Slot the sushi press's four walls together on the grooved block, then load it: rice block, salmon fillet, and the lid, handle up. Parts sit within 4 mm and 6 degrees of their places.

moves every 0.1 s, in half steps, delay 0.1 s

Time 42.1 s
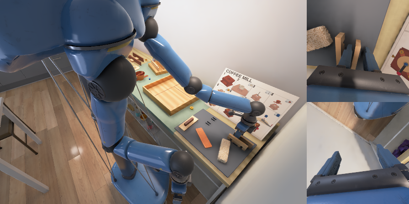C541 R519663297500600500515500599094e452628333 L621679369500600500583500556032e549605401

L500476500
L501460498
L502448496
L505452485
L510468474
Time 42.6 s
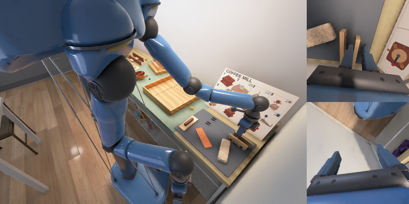C541 R519663297500600500515500599094e452628333 L622669368500600500583500556026e548606401

L514496471
L515522474
L510538485
L503542495
L497534501
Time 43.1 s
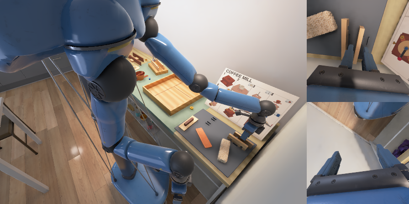C541 R519663297500600500515500599094e452628333 L625673362500600500583500556026e554599397

L499522502
L500512500
hold
hold
hold
L499500502500502500475
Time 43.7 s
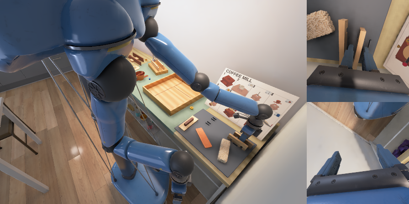C541 R519663297500600500515500599094e452628333 L625677362500600500583500556026e555597396

hold
L500498500
hold
hold
hold
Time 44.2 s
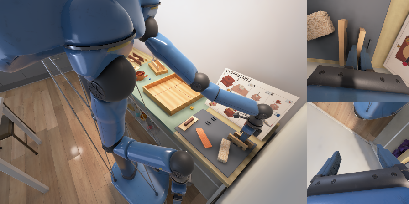C541 R519663297500600500515500599094e452628333 L625677363500600500583500555010e555597396

L500498500
L500486500
L499468502
L497450505
L495434511
L484424532500498500500
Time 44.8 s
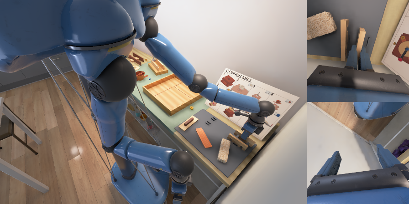C541 R519663297500600500515500599094e452628333 L625671363500600500583500555010e553600397

L475424557500496500500
L464440578502492501500
L460458592502490501500
L456476599502486501500
L455486601501482498500
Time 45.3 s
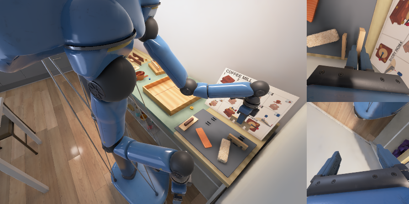C541 R519663297500600500515500599094e452628333 L617653379501600500580499560010e544612407

L457494601501480494500
L459500602499478488500
L458502604500478487500
L456500603501478489500
L457500601502476492500
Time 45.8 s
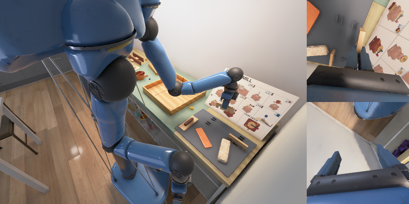C541 R519663297500600500515500599094e452628333 L605651407509600500567494574010e527624420

L457502601502476492500
L457502601503476495500
L457500601504476497500
L457500601504478497500
L454500602504478497500
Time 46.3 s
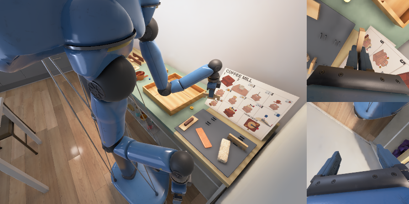C541 R519663297500600500515500599094e452628333 L593651435516599504548489587010e513629428

L454500602504476500500
L458500600504476502500
L461500590504480502500
L467500577504482502500
L476500553504486502500
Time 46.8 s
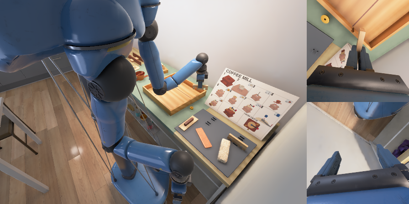C541 R519663297500600500515500599094e452628333 L581651462515598509529486595010e506630432

L486500533
L493500514502498501500
hold
hold
hold
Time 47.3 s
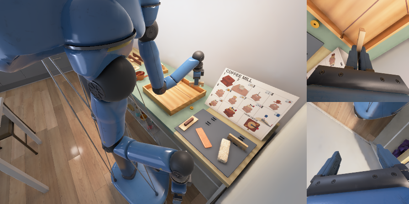C541 R519663297500600500515500599094e452628333 L577651471513598512523485596010e505630434

B499501500
B497503500
B492508500
B485514500
L497500505 B479520500
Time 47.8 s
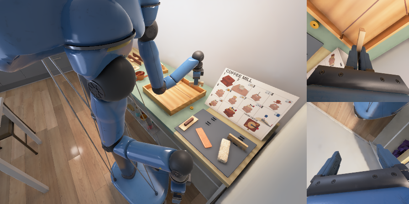C541 R518664298500600500515500599094e450628334 L576651472513598512523485596010e504630435

B475525500
B472529500
B469532500
B467533500
B466533500
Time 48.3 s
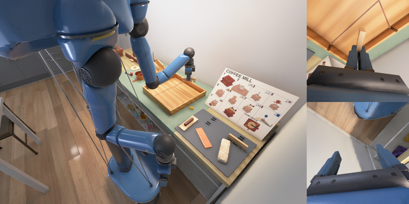C541 R506663315500600500515500599094e438628351 L564651489513598512523485596010e492630452

B466533500
B468532500
B470529500
B474526500
B478522500
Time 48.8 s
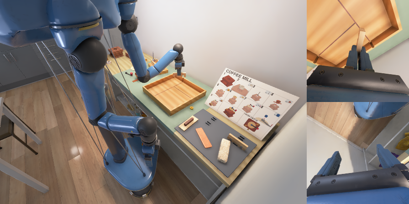C541 R490663335500600500515500599094e423628371 L548651509514598512523485596010e476630472

B483517500
B488511500
B494506500
hold
hold
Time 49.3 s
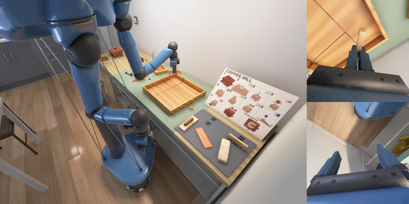C541 R483663345500600500515500599094e416628381 L541651519514598512523485596010e469630482

hold
hold
hold
L496500503
L495500511500498500500
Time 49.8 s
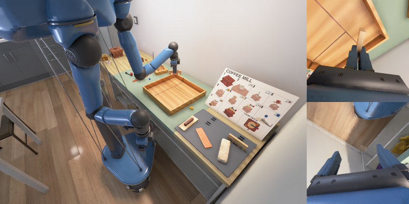C541 R483663345500600500515500599094e416628380 L542651518513598512523485596010e469630481

L489498522500494500500
L481498544502490501500
L471500564501486503500
L462500582501480503500
L456498594501478503500
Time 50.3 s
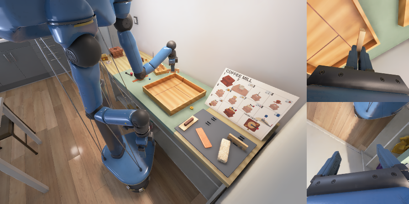C541 R483663345500600500515500599094e416628381 L537651528512598513516485598010e469630484

L454500600500478504500
L454500600500476504500
L454500598500476504500
L454498598499478506500
L454498598496478507500
